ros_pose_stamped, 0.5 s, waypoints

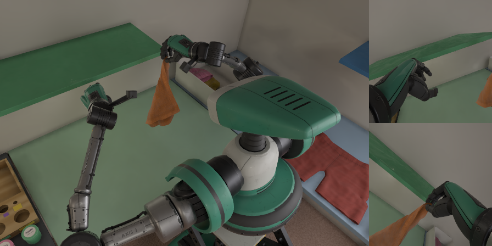R 491 -24 456, 55 2 -84, 83 13 54, 1, tips 15 40 124, 21 55 125, 4 55 125, -12 51 122, -28 52 109. L 513 214 362, 39 -43 -82, -90 -1 -43, 24, tips 15 -20 124, 15 -74 125, 7 -44 74, -10 -41 66, -22 -39 59. Base. Camera -160 515 1015, 48 -50 -72, -65 -76 9
right_pose: {position: {x: 0.4914, y: -0.0245, z: 0.4555}, orientation: {x: 0.630, y: 0.723, z: 0.194, w: 0.208}}
right_gripper: {position: 0.0005}
right_thumb: {thumb_x: 0.0153, thumb_y: 0.0397, thumb_z: 0.1237}
right_index: {index_x: 0.0213, index_y: 0.0553, index_z: 0.1251}
right_middle: {middle_x: 0.0042, middle_y: 0.0552, middle_z: 0.1249}
right_ring: {ring_x: -0.0124, ring_y: 0.0509, ring_z: 0.1218}
right_little: {little_x: -0.0277, little_y: 0.0524, little_z: 0.1095}
left_pose: {position: {x: 0.5129, y: 0.2141, z: 0.3624}, orientation: {x: -0.644, y: 0.702, z: -0.303, w: 0.000}}
left_gripper: {position: 0.0238}
left_thumb: {thumb_x: 0.0152, thumb_y: -0.0200, thumb_z: 0.1239}
left_index: {index_x: 0.0153, index_y: -0.0741, index_z: 0.1251}
left_middle: {middle_x: 0.0066, middle_y: -0.0437, middle_z: 0.0738}
left_ring: {ring_x: -0.0100, ring_y: -0.0407, ring_z: 0.0656}
left_little: {little_x: -0.0216, little_y: -0.0389, little_z: 0.0593}
base: {forward: 0.0000, left: 0.0000, turn_left: 0.000}

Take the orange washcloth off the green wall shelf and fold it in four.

right_pose: {position: {x: 0.4970, y: -0.0474, z: 0.4511}, orientation: {x: 0.680, y: 0.690, z: 0.134, w: 0.207}}
right_gripper: {position: 0.0000}
right_thumb: {thumb_x: 0.0159, thumb_y: 0.0450, thumb_z: 0.1216}
right_index: {index_x: 0.0206, index_y: 0.0522, index_z: 0.1235}
right_middle: {middle_x: 0.0042, middle_y: 0.0547, middle_z: 0.1246}
right_ring: {ring_x: -0.0124, ring_y: 0.0498, ring_z: 0.1218}
right_little: {little_x: -0.0276, little_y: 0.0519, little_z: 0.1094}
left_pose: {position: {x: 0.5092, y: 0.1636, z: 0.3140}, orientation: {x: -0.673, y: 0.652, z: -0.348, w: -0.038}}
left_gripper: {position: 0.0249}
left_thumb: {thumb_x: 0.0153, thumb_y: -0.0193, thumb_z: 0.1239}
left_index: {index_x: 0.0153, index_y: -0.0747, index_z: 0.1251}
left_middle: {middle_x: 0.0066, middle_y: -0.0437, middle_z: 0.0739}
left_ring: {ring_x: -0.0100, ring_y: -0.0408, ring_z: 0.0658}
left_little: {little_x: -0.0212, little_y: -0.0397, little_z: 0.0587}
base: {forward: -0.0002, left: 0.0000, turn_left: 0.000}
